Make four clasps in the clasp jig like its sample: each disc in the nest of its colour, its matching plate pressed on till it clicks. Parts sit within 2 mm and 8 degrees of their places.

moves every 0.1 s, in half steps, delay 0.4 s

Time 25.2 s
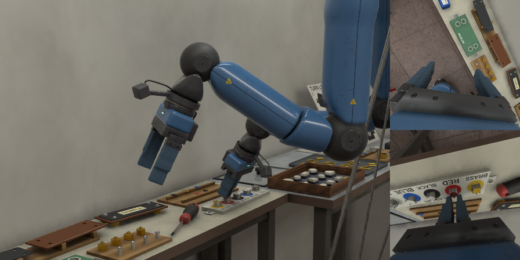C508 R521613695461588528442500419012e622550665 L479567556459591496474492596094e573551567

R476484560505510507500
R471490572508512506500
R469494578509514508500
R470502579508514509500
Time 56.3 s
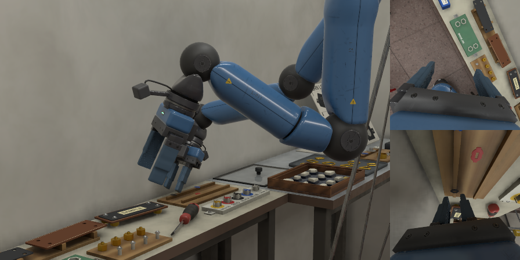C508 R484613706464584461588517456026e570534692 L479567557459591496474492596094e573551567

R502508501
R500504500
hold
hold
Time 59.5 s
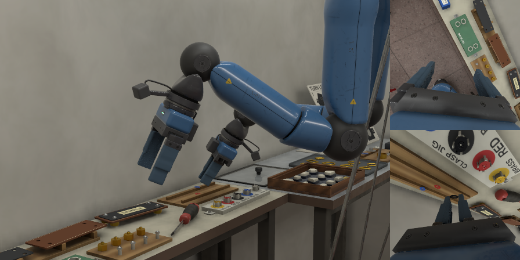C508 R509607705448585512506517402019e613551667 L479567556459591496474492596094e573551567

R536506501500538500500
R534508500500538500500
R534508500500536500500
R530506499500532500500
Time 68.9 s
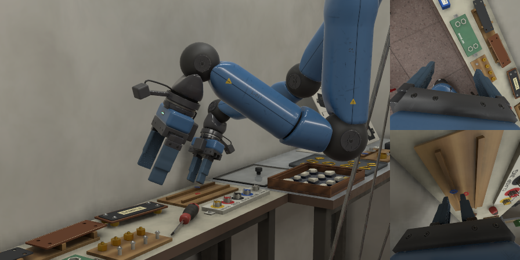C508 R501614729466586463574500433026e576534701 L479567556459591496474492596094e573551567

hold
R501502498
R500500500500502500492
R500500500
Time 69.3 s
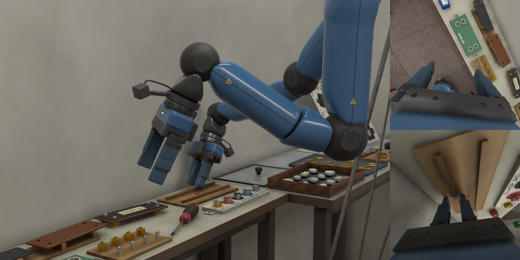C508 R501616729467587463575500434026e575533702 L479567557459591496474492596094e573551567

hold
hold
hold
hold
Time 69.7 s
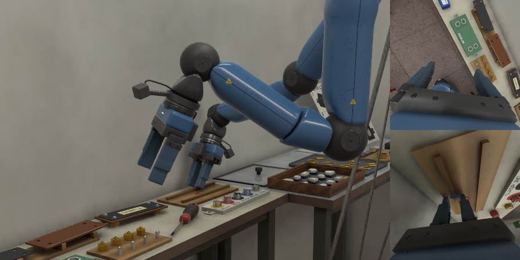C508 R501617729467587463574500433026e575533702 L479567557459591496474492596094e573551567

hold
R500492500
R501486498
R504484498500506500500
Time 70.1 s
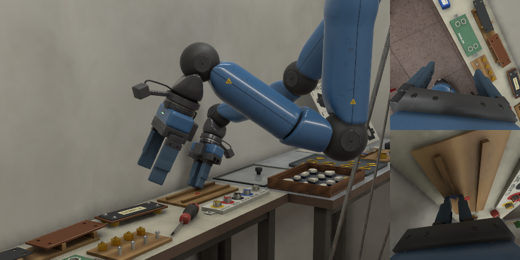C508 R501617729467587463574500433020e575533702 L479567557459591496474492596094e573551567

R507484498500514500500
R512484495500522500500
R519482493500530500500
R525482489500534500500
R527484489500536500500
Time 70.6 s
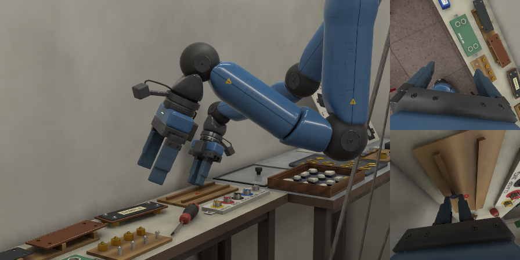C508 R501614729466587464572500431020e578536699 L479567557459591496474492596094e573551567

R529488487500538500500
R529490487499538502500
R530492489499536502500
R532494490500536500500
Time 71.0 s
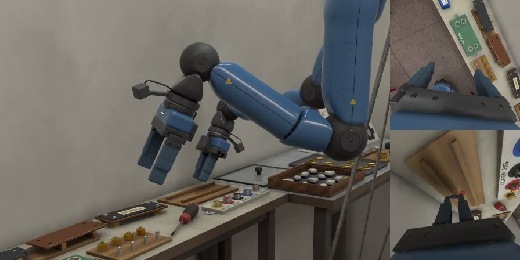C508 R506610727459587473554500416020e590544689 L479567557459591496474492596094e573551567

R530496489500538500500
R532498487500538500500
R533498488500536500500
R533500488500536500500
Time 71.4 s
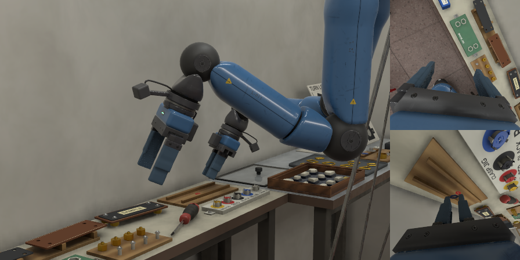C508 R513608724452587488525500403020e601549679 L479567557459591496474492596094e573551567

R533502488500538500500
R533502488500538500500
R533502488500536500500
R534504487500536500500
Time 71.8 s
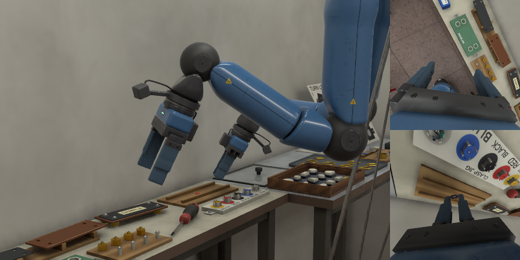C508 R520607721450587502496500400020e611551670 L479567556459591496474492596094e573551567

R534506487500538500500
R533508488500536500500
R529508490500532500500
R524508494500528500500
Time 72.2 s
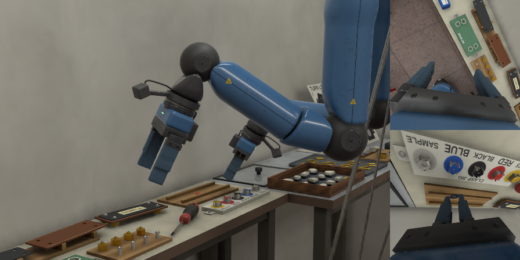C508 R527608719452587514472500404020e620551663 L479567556459591496474492596094e573551567

R519510493500518500500
R514508493500510500500
R509506495
R504504498
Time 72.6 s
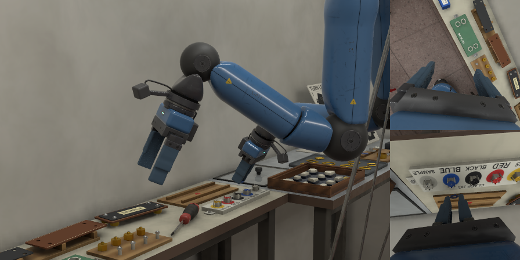C508 R534610717458587527446500416020e626550659 L479567556459591496474492596094e573551567

R503502500
hold
hold
hold
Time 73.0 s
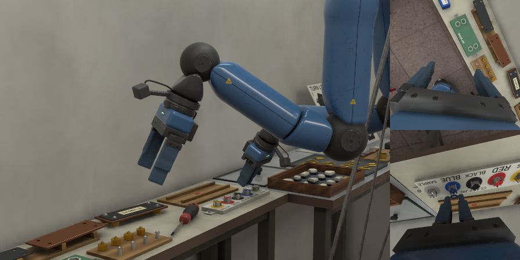C508 R536611716460587529442500419020e628549658 L479567556459591496474492596094e573551567

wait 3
R500504500
R500510500
R500510500500498500500
R500508500
R500506500
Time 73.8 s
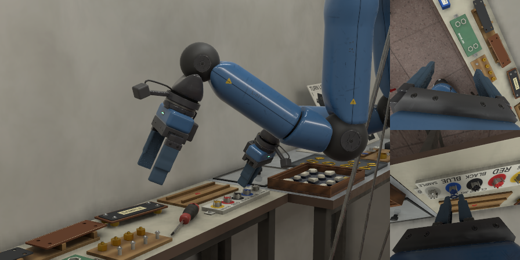C508 R537612716460587529442500418020e628549658 L479567556459591496474492596094e573551567

R500504500499500502506
hold
R500500500500500500500
hold
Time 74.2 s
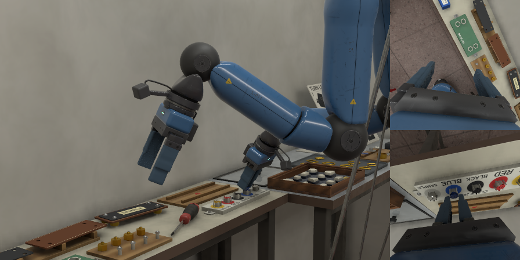C508 R537614716459587528443500418020e628549658 L479567556459591496474492596094e573551567

hold
hold
R500494500
R500490500
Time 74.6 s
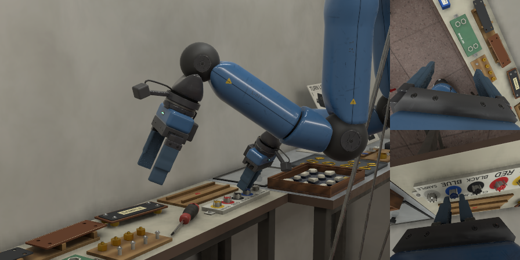C508 R536614716459587528443499418026e628550658 L479567556459591496474492596094e573551567

R500490500
R499492502501502498500
hold
hold
hold
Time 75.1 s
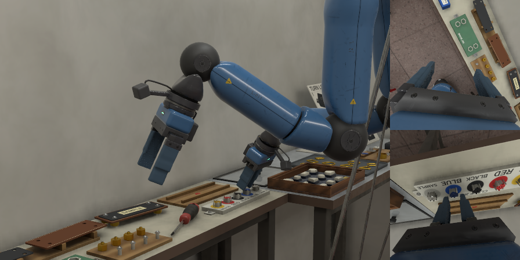C508 R536613716459587528443499418026e628549658 L479567556459591496474492596094e573551567

R500500500500500500484
hold
hold
hold
hold
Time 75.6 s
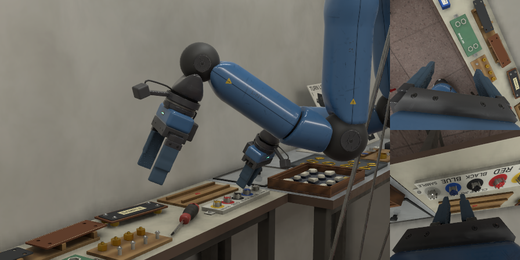C508 R536612716460587529442500418026e628550658 L479567556459591496474492596094e573551567

hold
hold
R500504500
R500506500
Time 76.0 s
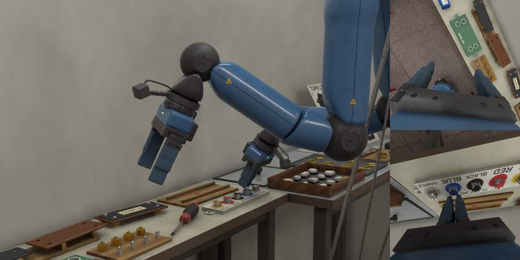C508 R536612716460587529442500418009e628550658 L479567556459591496474492596094e573551567

R500506500
R500506500
R500508500
R500512500
R501518498
R501522498
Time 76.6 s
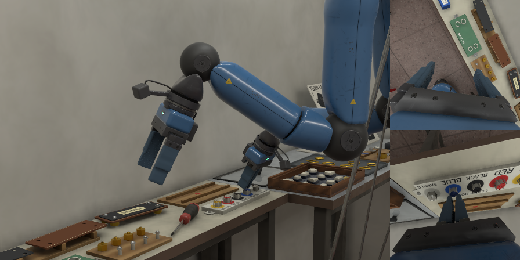C508 R536613716460587529442500418009e628550658 L479567556459591496474492596094e573551567

R500522500
R500524500
hold
hold
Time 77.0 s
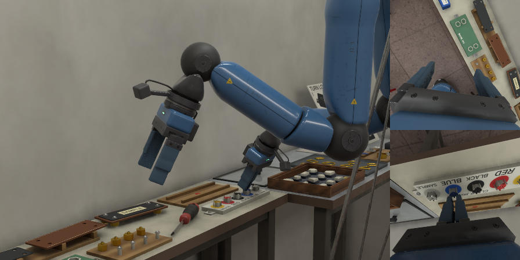C508 R536614716459586530442500418009e628549658 L479567556458591496474492596094e573551567

R501506498 L490504515503498500460
R497488500 L481510529508494499460
R482476503500500500500 L471518544513490500460
R464472506502500504491 L467522558518488500500
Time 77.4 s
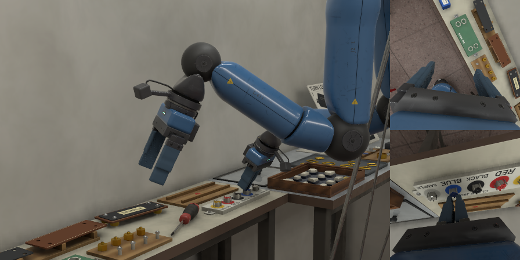C508 R536614716459586530442501418009e627550659 L479567556458591496474492596094e573551567

R441478508503500505500 L464528574524486499460
R420484511505502507500 L463532589530482499460
R406494516505502507500 L465534598529482496460
R399504518505502507500 L469536602529482493462
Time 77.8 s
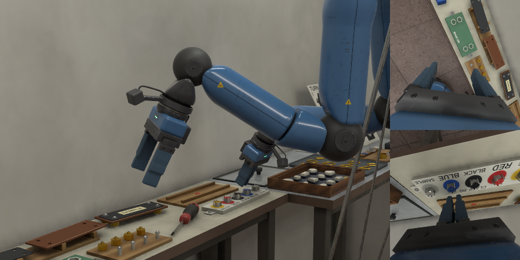C508 R532610717459586530442500418009e625550660 L473571565459591502467483593067e570551567

R410516514503502505500 L477534603529480490500
R429522511503502505500 L484532604529480490500
R455524507 L491530604527480489500
R476520504502500504500 L498530605527480486500
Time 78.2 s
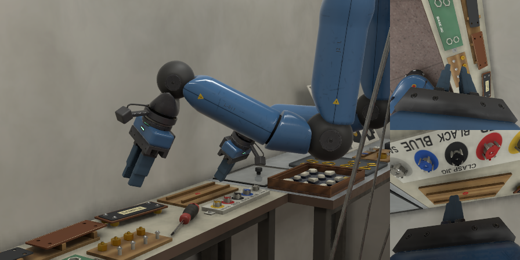C508 R513608720455583533441501419000e611551668 L466578586461591515454466582010e564550568

R490512499 L505530603527480483500
R497508500 L509530604527478483500
L515528604525478482500
L519528602522480480500
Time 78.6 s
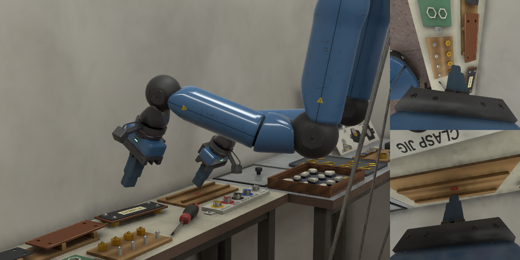C508 R501614722453581535440500420000e601549671 L463585609466590528438456566000e559550571

L525526599522480477500
L530526595520478475500
L537526593519478477500
L540524593518480476500
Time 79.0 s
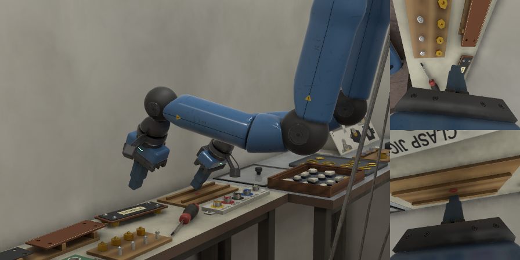C508 R501615722453581536440500420000e601549672 L466592632473588539423456546000e554549575

L545522590516480474500
L548522587515478473500
L551522582513478472500
L555520577510480472500
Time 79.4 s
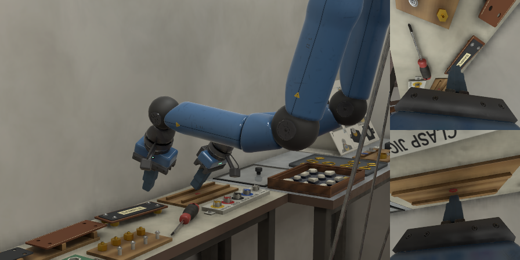C508 R501615722453581536440500420000e601549672 L474598652482586547410466527000e551547581

L555518569508482475500
L549516559508484478500
L540512546507486482500
L528510532503490487500
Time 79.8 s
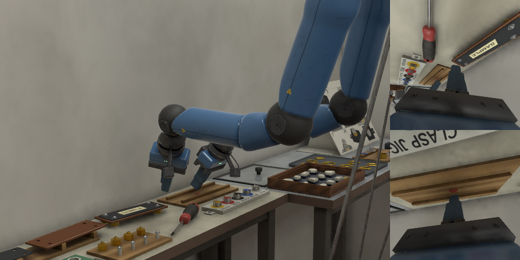C508 R501615722453581536440500420000e601549672 L486603673492584553401487507000e550546587

L517504517502494491500
L511500509
L505502504501500498500
hold
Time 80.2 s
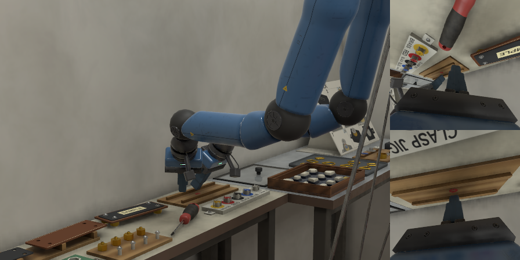C508 R501615722453581535440500420000e601549672 L494606682497583555400498497000e549544591

hold
hold
R500504500 L500504503
R500508500 L502510510
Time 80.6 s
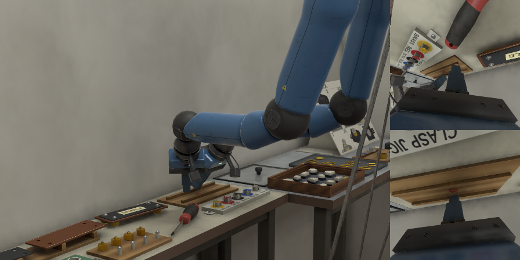C508 R501615722453581535440500420000e601549672 L495606683498583556400500497000e549544592

R500510500 L503520518
R500514500498500499500 L502528525
R501514498 L504534532
R500508500 L505538535
R500506500 L504534529
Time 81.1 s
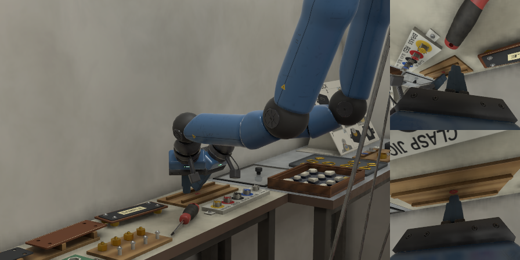C508 R501616722453581536440500420000e600549672 L495609685498583556400500497000e548543594

L505524519
R500506500500496500500 L501518511
R501506498500490500500 L499512507
R500506497500484500500 L502516504
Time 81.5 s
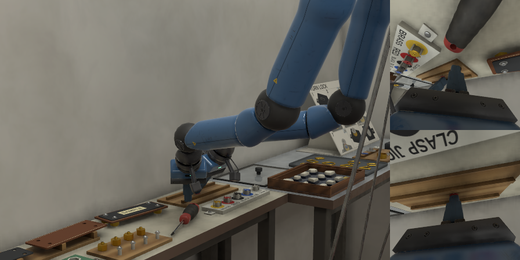C508 R501618721453581535440500420000e600549672 L496617693498583556400500497000e544539601

R498506499498478499500 L502516504498500499500
R497506500498472499500 L502518504
R497506500500468500500
R497506500500466500500
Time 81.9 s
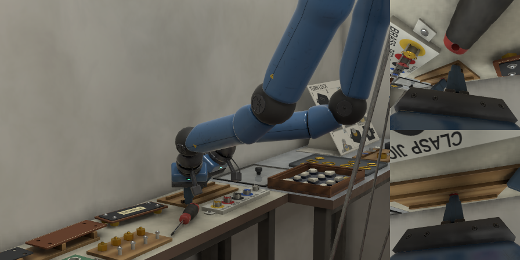C508 R501618721450581531448500415000e600549672 L496618694498582557400500497000e543538603

R498506499500466497500
R498506499500466497500
R497506500498466499500
R497506500498466499500
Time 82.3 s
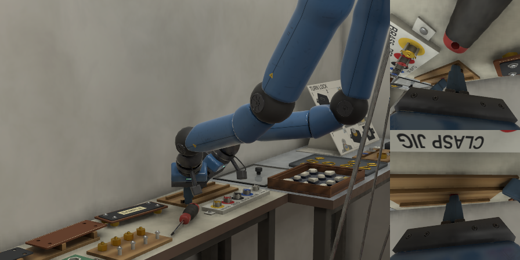C508 R500618720443580518470500405000e601549673 L496618694498582557400500497000e543537604

R498506499500466500500
R498506499500466500500
R498506499500466497500
R500506500500464497500
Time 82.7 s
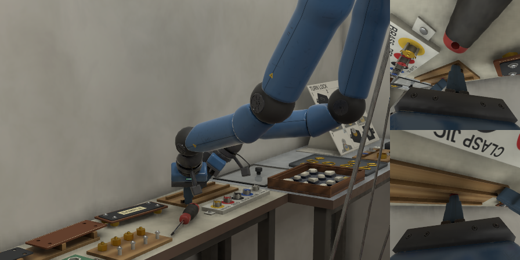C508 R500618720441581505491500400000e599549676 L496618694498582557400500497000e543537604

R500506500498464499500
R498506499500464500500
R498506499500462500500
R500506500500462497500
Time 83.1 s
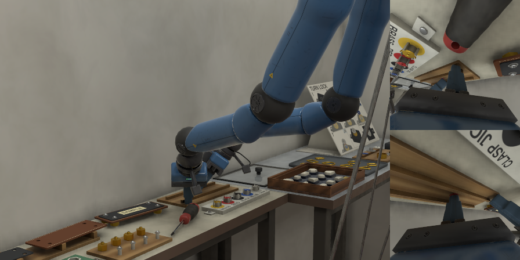C508 R500618719442581490518501402000e596547680 L496618694498582557400500497000e543537604

R501506498500464497500
R501506498500464500500
R501506498500462500500
R500506500500462497500
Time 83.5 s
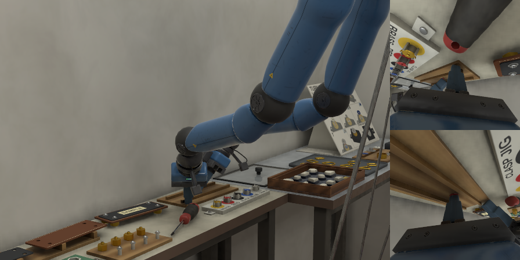C508 R501618718447581474544501410000e590545686 L496618694498582557400500496000e543537604

R500506500500464497500
R500506500500470500500
R500506500500478500500
R500506500498488499500
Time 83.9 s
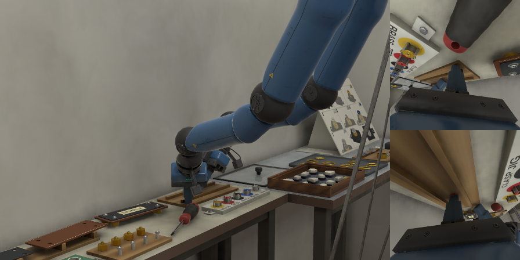C508 R501618718456581461568501426000e583540693 L496618694498582557400500496000e543537604

hold
hold
hold
R497504500501502498500
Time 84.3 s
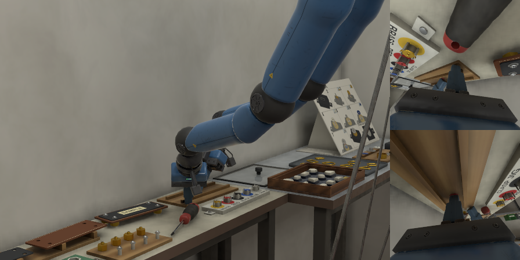C508 R501618717464581453579500439000e577536698 L496618694498582557400500497000e543537604

R496504499
R493504496
R491504492
R486504488
R483504486
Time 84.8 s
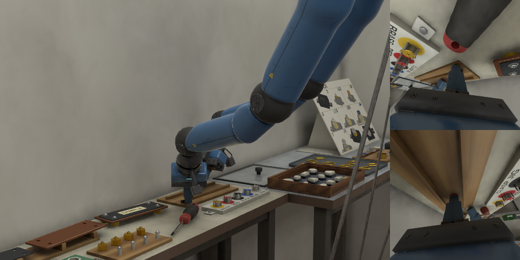C508 R501618717464581454579501439000e577536698 L496618694498582557400500497000e543537604

R481504482
R480504478
R476506475
R474506475
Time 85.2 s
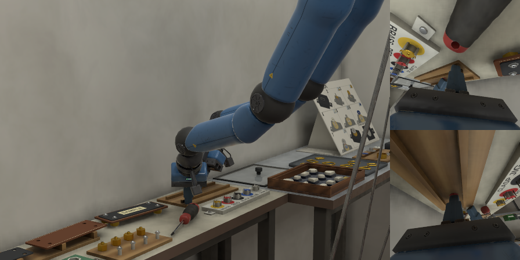C508 R499618715464581454579500438000e576536697 L496618694498582557400500497000e543537604

R475506474
R475506474
R475506474
R475506474
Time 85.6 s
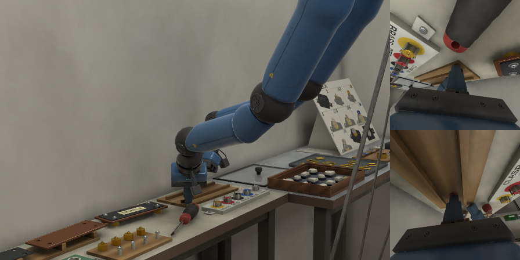C508 R495617710464581454579501438000e574536695 L496618694498582557400500497000e543537604

R476506472
R475506474
R476506475
R480506478
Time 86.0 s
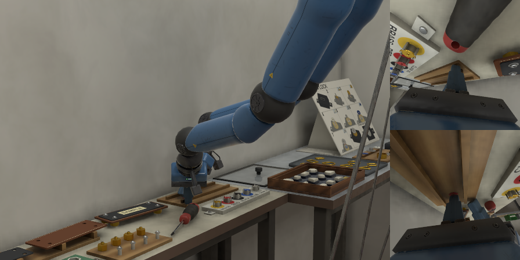C508 R490617704464581454579500438000e572535693 L496618694498582557400500496000e543537604

R483506480
R485506487
R488506493
R493506496
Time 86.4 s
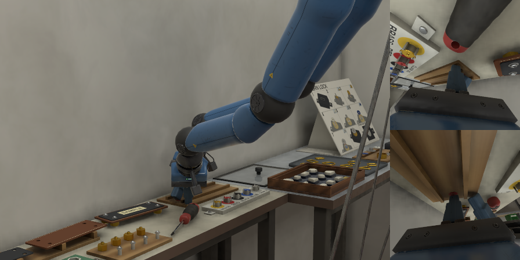C508 R486617698464581454579500438000e569534691 L496618694498582557400500496000e543537604

R496504499
R497498500
R499492502
R501486506
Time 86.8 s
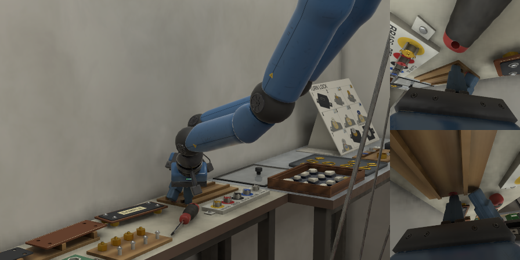C508 R483617695464581454579500438000e567533690 L496618694498582557400500496000e543537604

R501486508
R501490508
R501496506
hold
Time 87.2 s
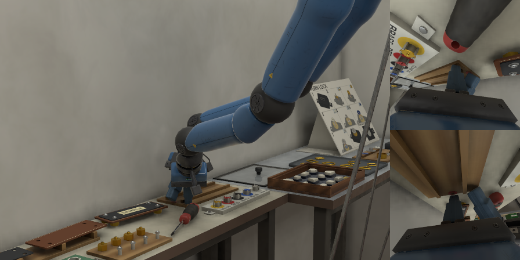C508 R484616695464581454579500438000e569535689 L496618694498582557400500496000e543537604

R497500503
hold
hold
hold
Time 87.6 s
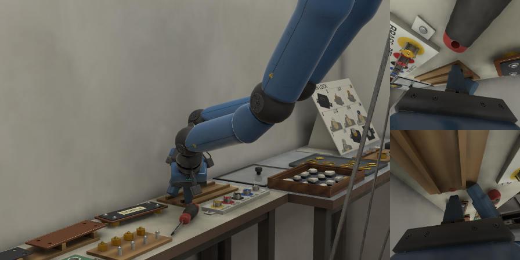C508 R484614696464581454579500438000e570535689 L496618694498582557400500496000e543537604

hold
hold
R495504503
R495506503
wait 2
R501506506497500500500
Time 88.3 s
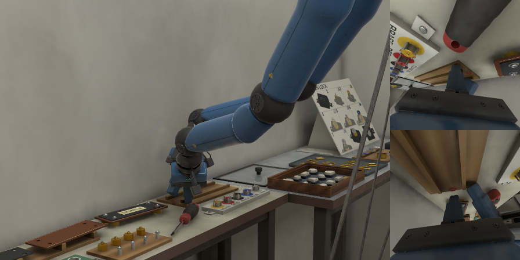C508 R484614696464581454579500438000e570535689 L496618694498582557400500497000e543537604

R502510507496502502500
R501514508496502502500
R502518510496500502500
R499514507
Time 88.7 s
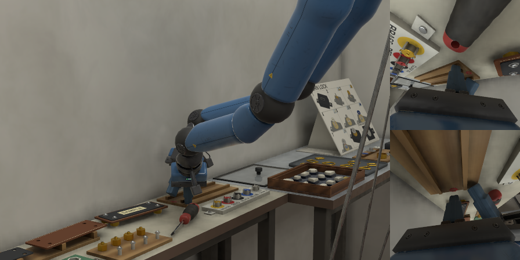C508 R484614696464581454579500438000e569534690 L496618694498582557400500497000e543537604

R499512504
R499508502
R499508502
R497508500
